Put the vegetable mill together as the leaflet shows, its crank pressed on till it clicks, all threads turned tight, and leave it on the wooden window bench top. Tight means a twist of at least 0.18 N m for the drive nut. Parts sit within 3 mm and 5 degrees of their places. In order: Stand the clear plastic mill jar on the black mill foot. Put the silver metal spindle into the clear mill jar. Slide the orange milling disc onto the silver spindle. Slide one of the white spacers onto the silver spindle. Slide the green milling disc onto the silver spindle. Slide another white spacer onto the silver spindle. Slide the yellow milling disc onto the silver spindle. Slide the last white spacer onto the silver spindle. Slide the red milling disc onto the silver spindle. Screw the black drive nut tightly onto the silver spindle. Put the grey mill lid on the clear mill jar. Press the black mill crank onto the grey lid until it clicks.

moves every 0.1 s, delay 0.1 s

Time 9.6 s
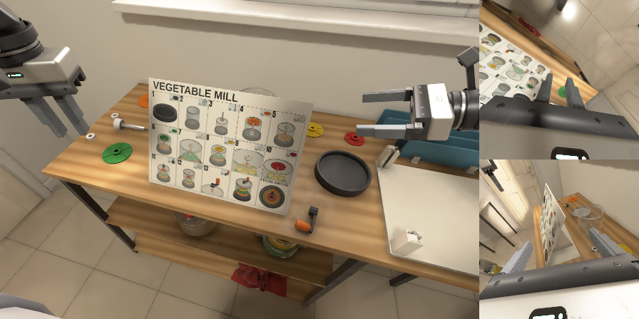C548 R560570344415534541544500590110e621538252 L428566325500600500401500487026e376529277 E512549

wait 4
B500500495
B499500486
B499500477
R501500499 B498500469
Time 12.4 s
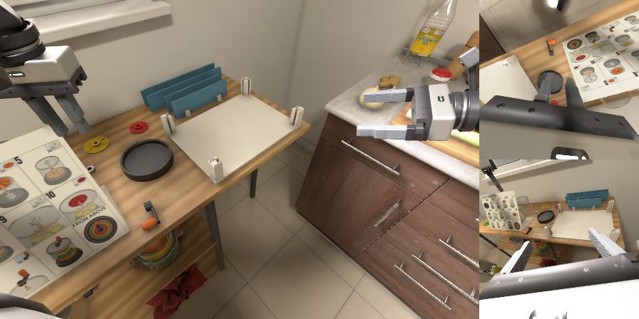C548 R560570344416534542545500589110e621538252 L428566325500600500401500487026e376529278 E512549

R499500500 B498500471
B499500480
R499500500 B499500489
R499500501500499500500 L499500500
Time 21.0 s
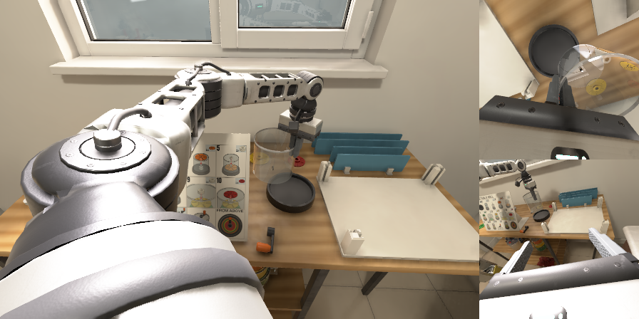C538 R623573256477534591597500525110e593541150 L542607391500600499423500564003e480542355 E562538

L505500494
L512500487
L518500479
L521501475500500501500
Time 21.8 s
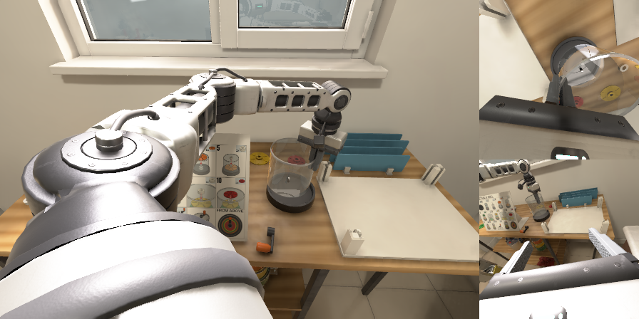C538 R623573256477534591597500525110e592541150 L553608377499600499423500564003e486544354 E562538

L505512494
L501512499
L499509501
L500506500
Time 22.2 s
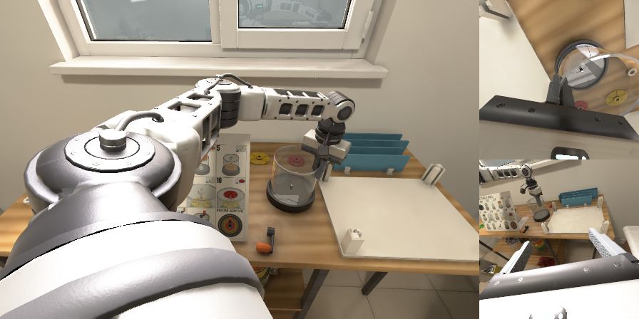C538 R623573256477534591597500525110e592541150 L556614374499600499423500564003e488547354 E562538

L501503500
L500501500501500501500
hold
hold
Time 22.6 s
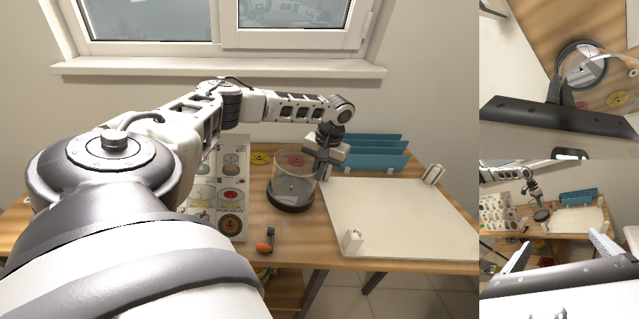C538 R623573256477534591597500525110e593541150 L556615374499600500423499563003e489547354 E562538

L500501500500500500523
hold
hold
L500501500
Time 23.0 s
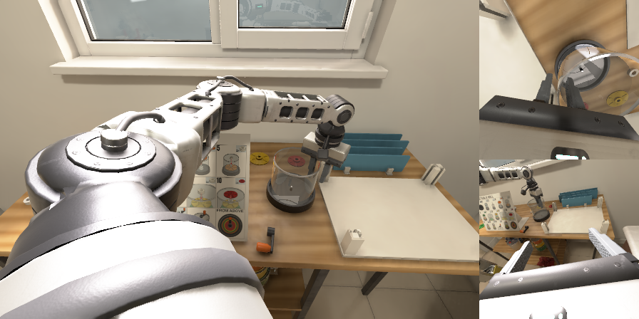C538 R623573256477534591597500525110e593541150 L556615374499600500423500564026e489547353 E562538

R499499499499500500500 L500499500
R495498493494499498500 L500491500e499493501
R490497486489497496500 L500481500500499499500
R485494477483496494500 L498474499499495499500
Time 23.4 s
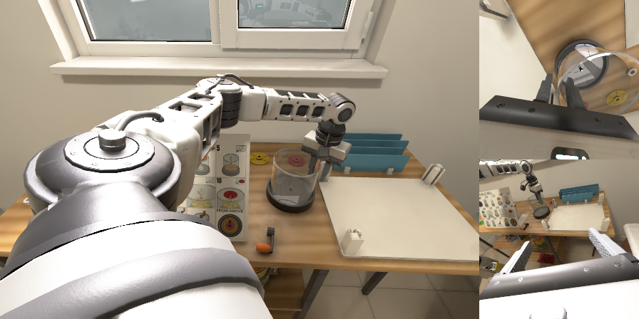C538 R621573254476540589597500526110e592540149 L556613374499600500423500563026e488547354 E562538

R481493472478496493500 L497472497499490498527
R478492467474495492500 L497475495499483496500
R477492464472494491500 L496480493498476495500
R477490462472495490500 L495485491498471494500
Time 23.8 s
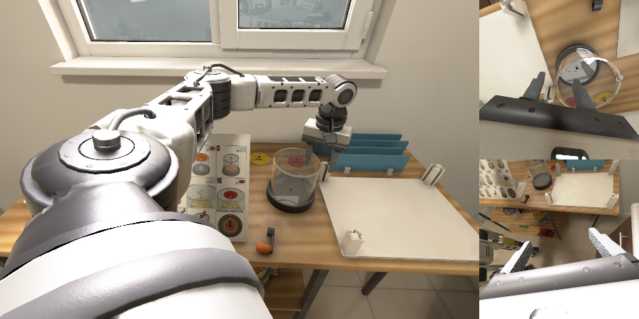C538 R613570241477569568594499533110e589529143 L555602372504600499412504547053e484543355 E562538

R477489462472495489500 L493488491498468493500
R478489461471494488500e494478498 L493489491499467493500
R479488462472494488500e495478501 L493489492500467493500
R481488465475495490500e496482502 L494490492501467492500
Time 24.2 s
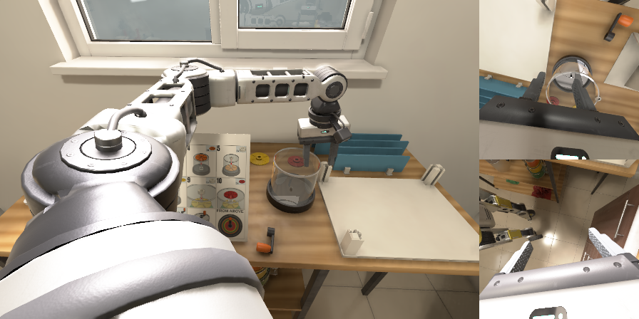C538 R603565225488594532592498540110e585520140 L552597368514599501401514501053e474541356 E562538

R483489470478495491500e498485503 L493490492501467492500
R487492477483496493500e499488504 L493490493501469493500
R491494485488497496500 L494491494502472494500
R495498492 L496493495501478496500
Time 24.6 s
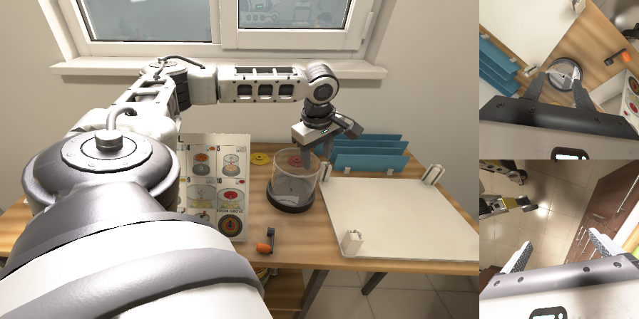C538 R597561214499600505589499545110e584513140 L550593365522597511411525461053e465539355 E562538

R498499498498499500500 L497495497501485497500
R500500500 L498498499501492499500
L499499500500498500500
L500500500
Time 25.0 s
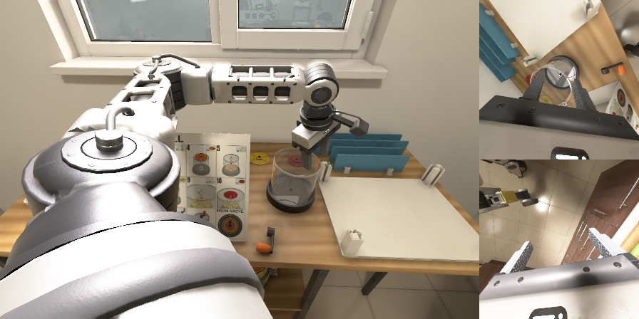C538 R596561212500600500589500546110e584512141 L548590364523596518425529441053e463539355 E562538

hold
hold
B495500502
B485500506
B475500510
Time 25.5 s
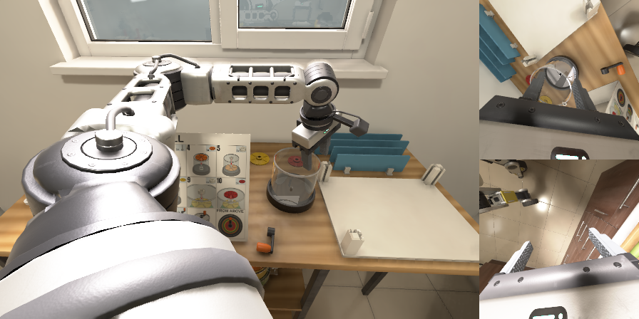C538 R596561212500600500588500547110e583512141 L548590364523596518424529442053e463539355 E562538

B465500514
B456499517
B448499520
B443499522
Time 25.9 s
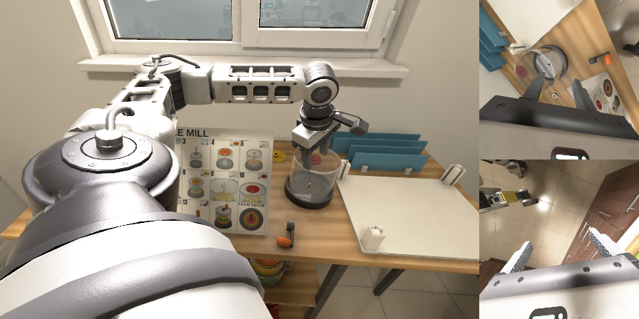C538 R596561212500600500588501547110e583512141 L548590364523596518424529442053e463539355 E562538

B438499524
B435498526
B433498527
L499499500 B433498527
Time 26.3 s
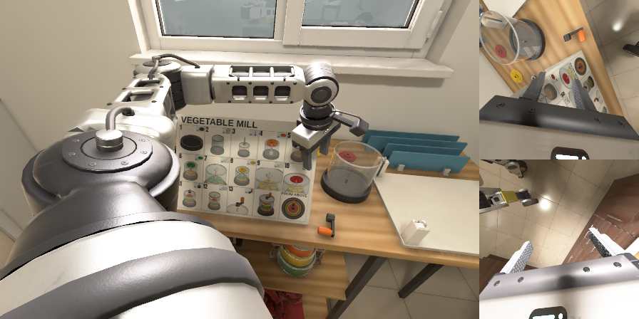C538 R596561212500600500588500547110e584512141 L548590364523596518424529442053e463539355 E562538

B435498526
L500500500 B438499524
B443499522
B450499520
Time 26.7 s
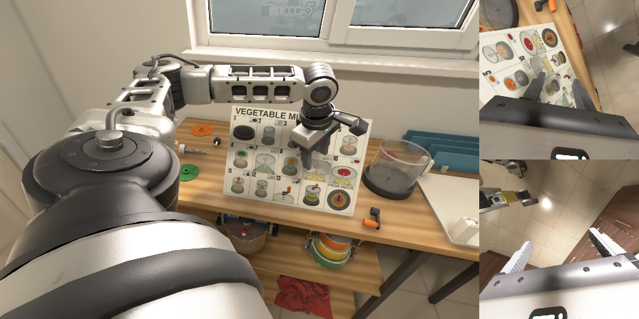C538 R596561212500600500589500547110e582512140 L548590364523596518424529442053e459539353 E562538

B458499517
L502501500 B466500513
B475500510
B485500506
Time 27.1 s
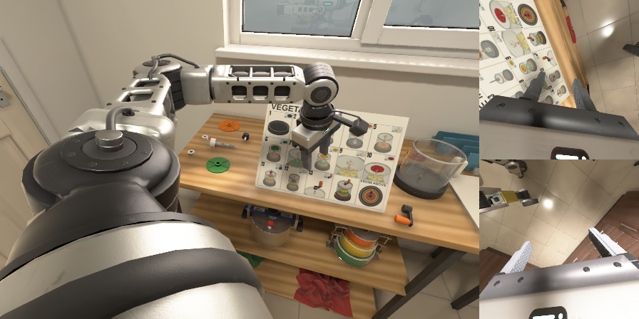C538 R596561212500600500589500547110e584512141 L548590364523596518424529442053e463539355 E562538

B496500503
B506500507
B516500518
B524501530
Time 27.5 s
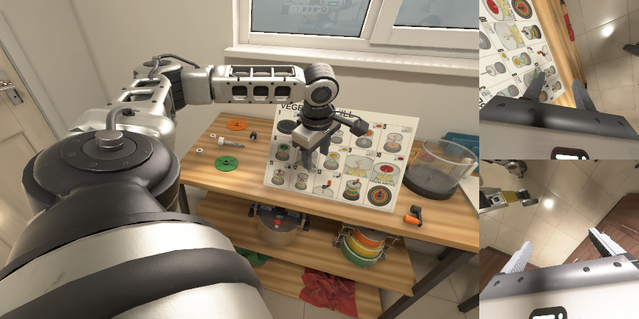C538 R596561212500600500589500547110e584512141 L548590364523596518424529442053e463539355 E562538

L500501502 B533501541
B540502551
L500501501 B547502560
R501500502 B552503566
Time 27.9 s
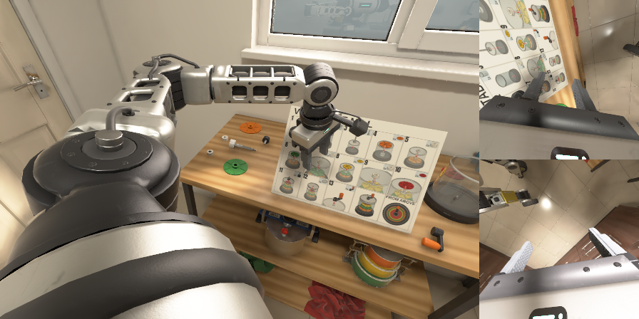C538 R596560212500600500589500547110e588512144 L548590364523596518424529442053e463539356 E562538

B556504571
B559505575
L499500501500499500500 B561504577
B561504577
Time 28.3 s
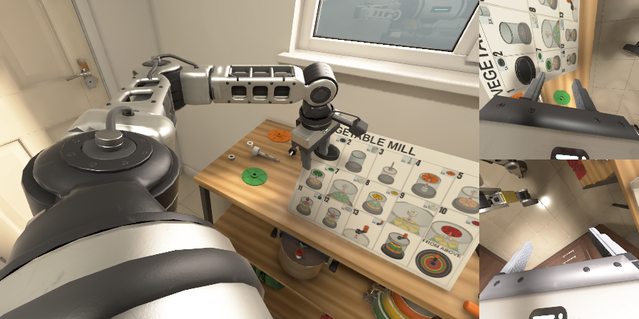C538 R596561212500600500588500547110e589512146 L548590364523596518424529442053e462539356 E562538

B559504576
B557504573
B553504567
B548503560
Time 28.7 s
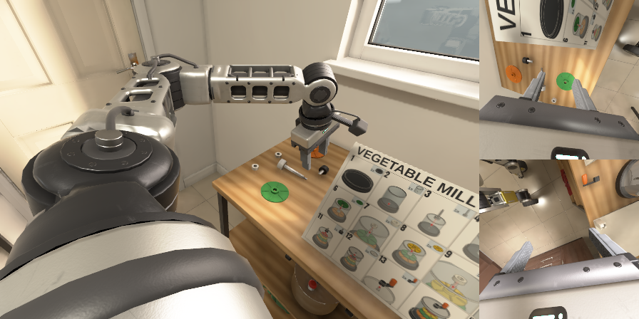C538 R596561212500600500588500547110e589512145 L547590364523596518425529441053e462539356 E562538

L500500499 B541502552
B533501543
R499500499 B525501532
B516501521
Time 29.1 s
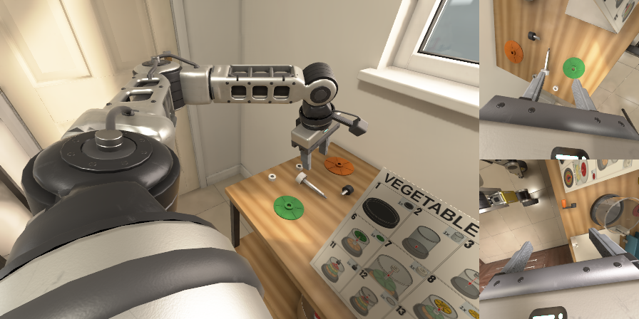C538 R596561212499600500588501547110e583512141 L547590364523596518425529441053e462539355 E562538

R499500498 L500499499 B507500509
L501499499500501500500
hold
hold
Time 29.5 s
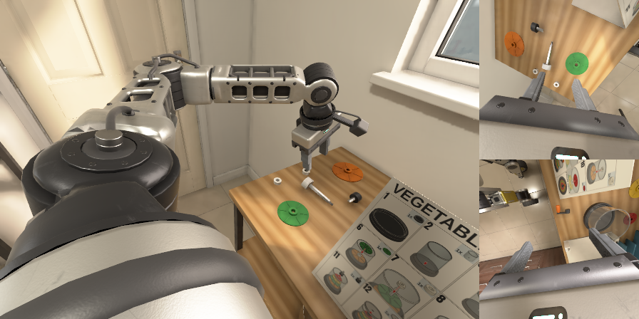C538 R596561212500600500588500547110e584512141 L548590364523596518424529442053e463539355 E562538

R500500501
hold
hold
hold
E488501
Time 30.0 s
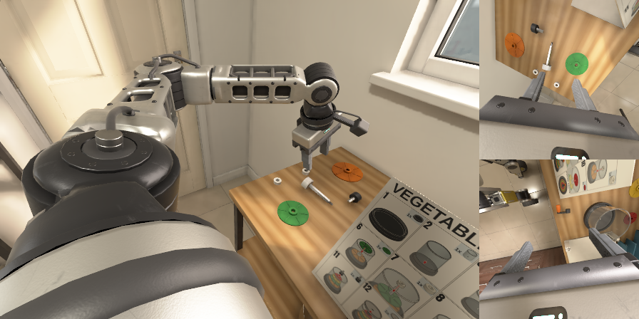C538 R596561212500600500588500547110e584512141 L548590364523596518424529442053e463539355 E562538

E464505
E431510
E399515
E373518
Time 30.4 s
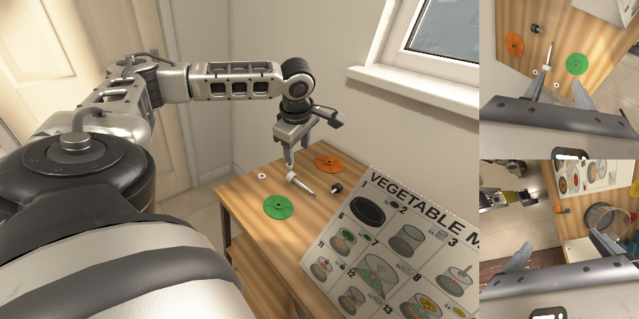C539 R598560224500600500582500557110e594512152 L531590369521596521432529433053e448539350 E555539

E358520
E355520
E365519
E386516
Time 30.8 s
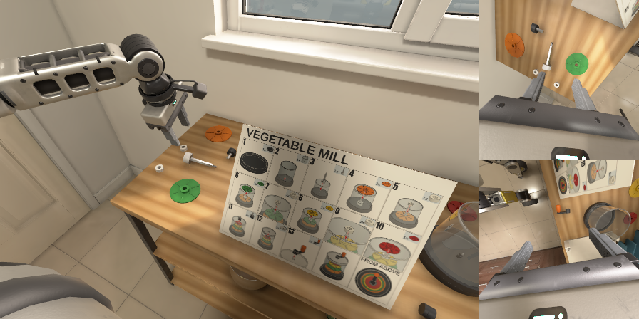C544 R585559280500600500537500593110e622510218 L451588366506596529480529407053e391537304 E522544

E418512
hold
hold
hold
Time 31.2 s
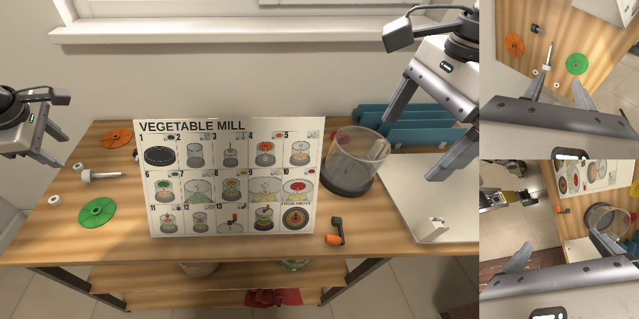C547 R559558312500600500497500600110e617509270 L401587336494596529519529406053e372536256 E498547

hold
hold
hold
hold
L494509505
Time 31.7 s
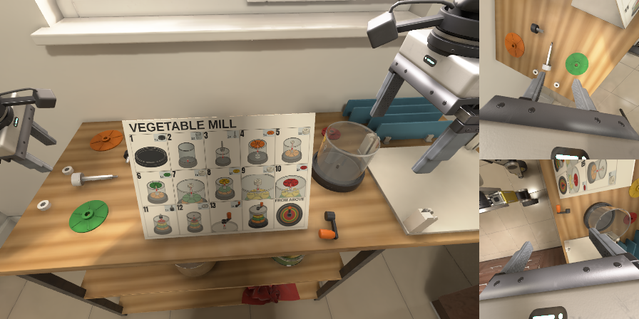C547 R557558313500600500495500600110e616509272 L399587334493596528521529407053e371536253 E497548

L488519510
L483530515
L479536518
L475540520500499500500
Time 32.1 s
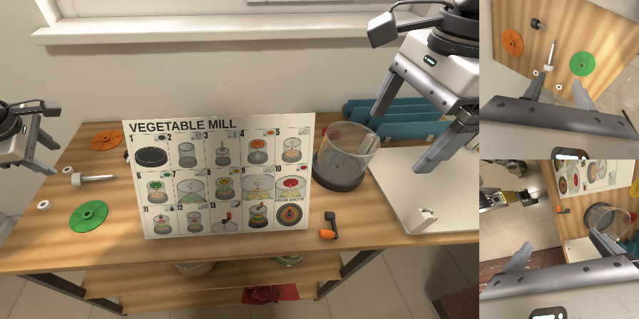C547 R557558313500600500495500600110e616509272 L393597339494596528521529407053e372538255 E497548

L474541521
L476540520
L478536519
L483527514
